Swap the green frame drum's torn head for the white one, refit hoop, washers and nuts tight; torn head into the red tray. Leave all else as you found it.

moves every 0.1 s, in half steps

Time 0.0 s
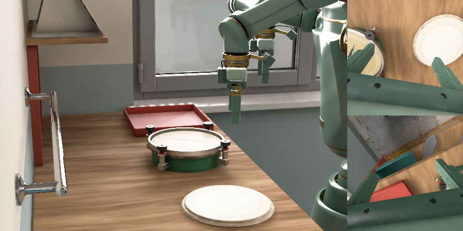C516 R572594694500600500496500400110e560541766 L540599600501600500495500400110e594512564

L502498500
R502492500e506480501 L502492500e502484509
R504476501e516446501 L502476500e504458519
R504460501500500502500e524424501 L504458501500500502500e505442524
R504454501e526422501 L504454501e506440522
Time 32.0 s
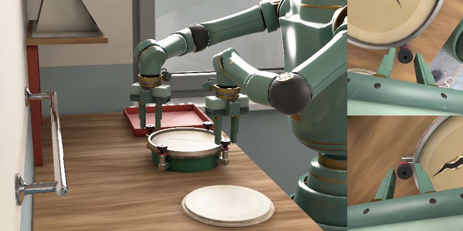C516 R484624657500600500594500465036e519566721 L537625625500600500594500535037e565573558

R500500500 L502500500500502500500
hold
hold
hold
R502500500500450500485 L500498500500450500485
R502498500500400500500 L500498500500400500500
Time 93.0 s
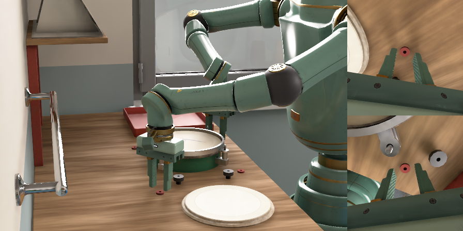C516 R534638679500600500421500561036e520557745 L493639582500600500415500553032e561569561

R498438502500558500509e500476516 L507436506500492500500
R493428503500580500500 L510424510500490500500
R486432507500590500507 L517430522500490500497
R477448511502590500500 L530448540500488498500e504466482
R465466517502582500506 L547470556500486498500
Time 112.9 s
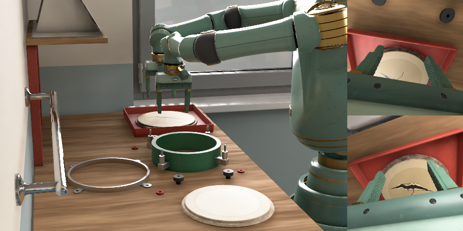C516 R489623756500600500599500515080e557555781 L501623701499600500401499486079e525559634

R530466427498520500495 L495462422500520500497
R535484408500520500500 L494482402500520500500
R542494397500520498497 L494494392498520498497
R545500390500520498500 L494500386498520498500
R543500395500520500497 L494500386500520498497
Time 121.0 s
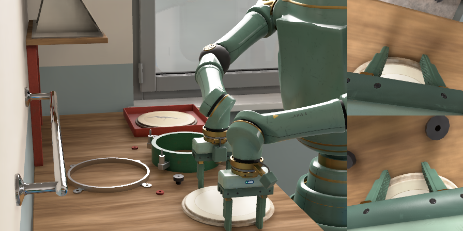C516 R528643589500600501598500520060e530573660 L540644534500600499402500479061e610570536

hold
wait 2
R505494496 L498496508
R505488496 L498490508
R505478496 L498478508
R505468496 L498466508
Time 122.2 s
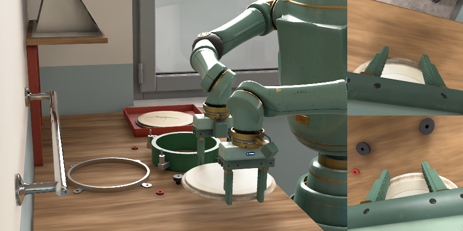C516 R528627589499600501598501520060e525564661 L540628534500600498402500479061e611562533

R505464496 L498464508
R502480496 L497482510
R502492496
hold
hold
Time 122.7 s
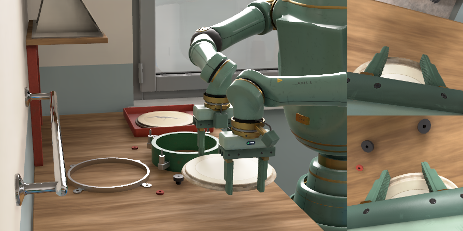C516 R528621589499600501598500520060e524561661 L540622534500600499402500479061e611560532

R501496512 L494496524
R495496531 L489496544
R486498558 L479498570
R478498581 L472498593e463498515
R475498595 L470498606e456496520
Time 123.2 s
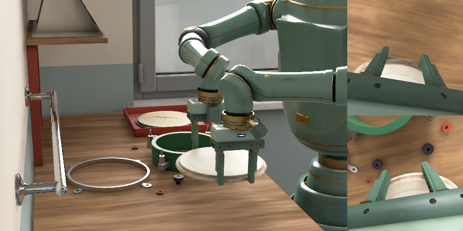C516 R524621604499600501598501520061e516562673 L535622549500600498402500479061e606560534

R474498602 L469496612
R476498602 L469496615
R476498602499500497500 L469498615
R474498602 L468498614
R474496602 L467496616
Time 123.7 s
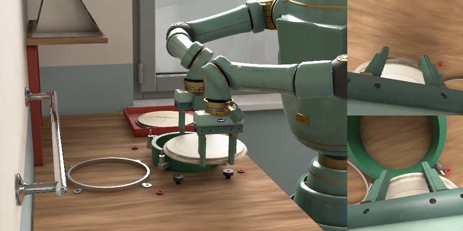C516 R515621633499600501598501520061e506563702 L527622578500600498402500479061e591560543

R474496602499498497500 L469496615
R475498600 L469496615
R475498600 L470496613
R477498596 L472498610
R480502582 L475500595
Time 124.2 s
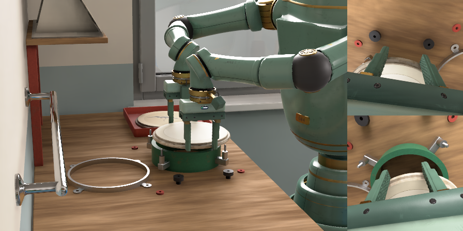C516 R507621660500600501598500520061e507560730 L519622605500600498402500479061e576560559

R485504564 L480502577
R491504538 L488504553
R497502519 L495504531
R502500505 L497500519
L499498511504500502500
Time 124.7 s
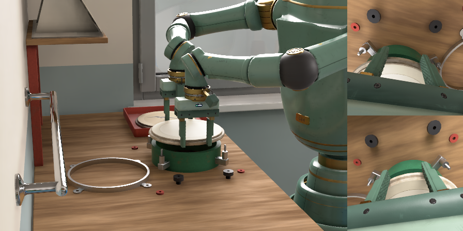C516 R505622669500600501598500520061e511559740 L516624614500600498402500480061e571561568

hold
hold
R503502495 L500500509
R503506495 L498504508
R503510495 L498510508
R503514495 L501514507
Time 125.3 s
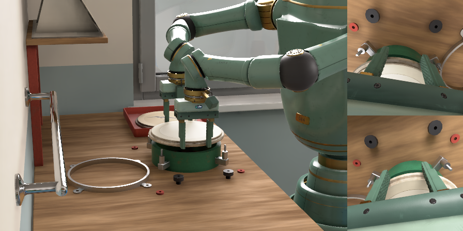C516 R505624669500600501598500520061e511560740 L516625614500600499402500480061e571562568

R505516496 L501516507
R505516496 L500516509
R505516496 L498516508
R503516495 L498514508
R505514496 L501514507
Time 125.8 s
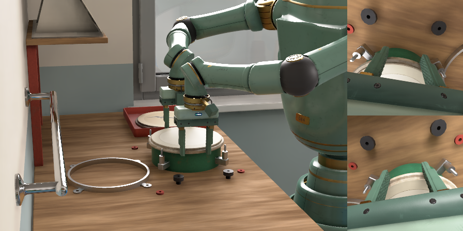C516 R505629668500600501598500520061e511562740 L516630614500600499402500480061e571565569

R505514496 L500512509
R505514496 L500510509
R505514496 L500508509
hold
hold
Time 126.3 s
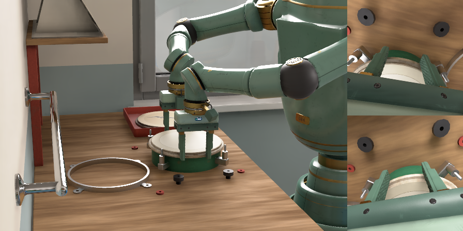C516 R505632669500600501598500520061e511564740 L516633614500600499402500480061e572567569

L501498507
hold
R505500496
R502500505 L502498496
R502498514 L504496488
R500492513 L504492488
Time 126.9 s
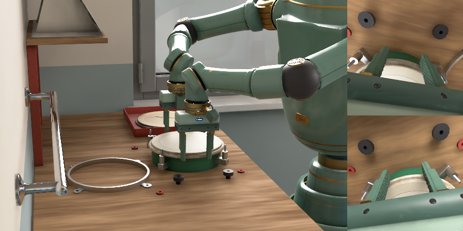C516 R505631670500600500598500521060e512563741 L517632612500600500402500479061e572567568

R500488504 L502488496
R500482500 L500482500
R502476501 L501476498
R501466503 L502464496
R500458504 L502454496
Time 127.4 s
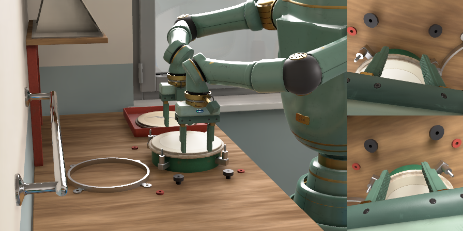C516 R504625671500600500598500521060e512561743 L517625612499600500402500479061e572563566

R500464504 L502458496
R500474504 L503470495
R500488504 L502486496
hold
hold
hold
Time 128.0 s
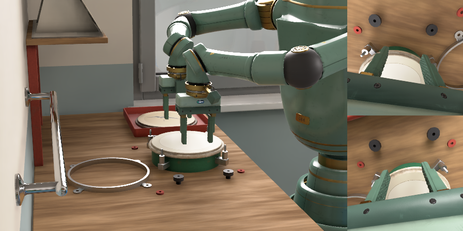C516 R504620672500600500598500521060e512558744 L517620611500600500402500479061e572559564

L502498501 B500500496
B500500483
B500500465
B500500451
R501498503 B500500443
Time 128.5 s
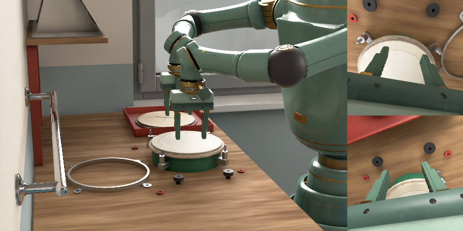C516 R505620684500600500599500512060e520558755 L512620622500600500401500489061e562559570

B500500440
B500500446
B500500459
B500500475
hold
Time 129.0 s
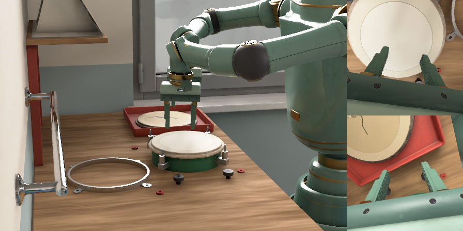C516 R510620705500600500600500494060e536558772 L506620643500600500400500506061e547559583

hold
hold
hold
R500492500 L500492498
R498486498500498500503 L497486493500500500495
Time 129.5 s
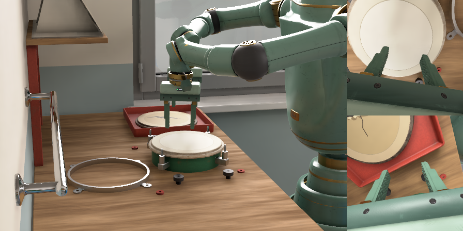C516 R510619705500600500600500494060e536558773 L506620643500600500400500506061e546559583

R495482493500494500500 L487486477500502500500
R488482487500492500507 L477488456500504500492
R480488479500486500500 L465498433500504500500
R477494475500482500506 L454508417500504500492
R475498474500480500500 L448512409500506500500
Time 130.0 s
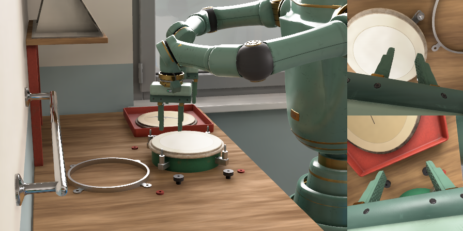C516 R506616701500600500600500505076e533556768 L498618629500600500400500509040e548559577

R473496474500480500506 L450514410500506500493
R475496474500482500500 L454520417500506502500
R478498477500484502500 L459528424500506502493
R485498485500488502500 L469546442500506502500
R490500490500492502500 L479558463500506502500
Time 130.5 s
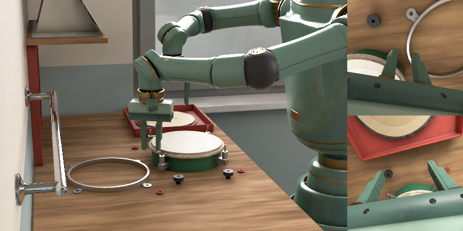C516 R499616694500600500598500521082e528555761 L486626607500600501401500515026e550563575

R495500495 L490552481
R498500498500500500503 L495536495498502502500
R500500498500500500500 L498518500
L500504500500500500497
L502500500500500500497
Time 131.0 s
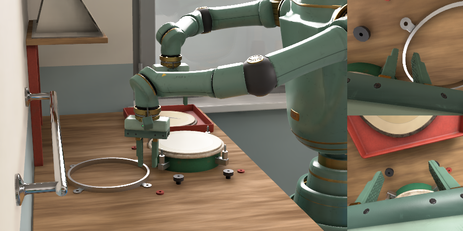C516 R498616693500600500597500522085e527556760 L484635604500600500402500517023e550567578

hold
hold
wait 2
R502498502
L500498502
hold
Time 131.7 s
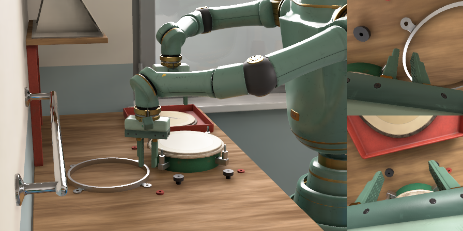C516 R499616694500600500597500522085e527556761 L484635605500600500402500517023e550567579

hold
hold
L502504500
L502510500
L500518500
L500524500
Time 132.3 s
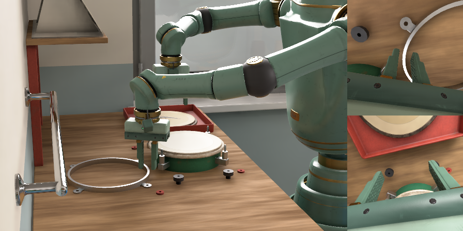C516 R499616694500600500597500522085e527556761 L484637605500600500402500517023e550568580

L502524500
L500520500
L500514500
L502510500
hold
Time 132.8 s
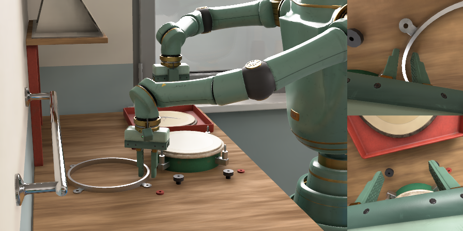C516 R499616694500600500597500522085e527556761 L484642605500600500402500517023e551571582

hold
hold
L500498500500498500477
hold
hold
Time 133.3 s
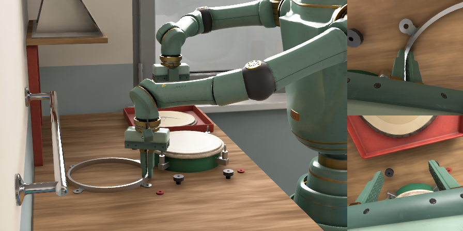C516 R499616694500600500597500522085e527556761 L484642605500600500401500516005e551571582

hold
L500496500500500502500
L500494500
L500486500501500504500
L500472500
L500458500501500504500
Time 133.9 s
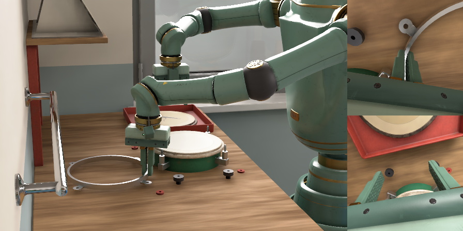C516 R499616694500600500597500522085e527556761 L484640605498600500401498517005e551570579

L500444500
L500434500
L500432500e498462479
L500440500
L502456500
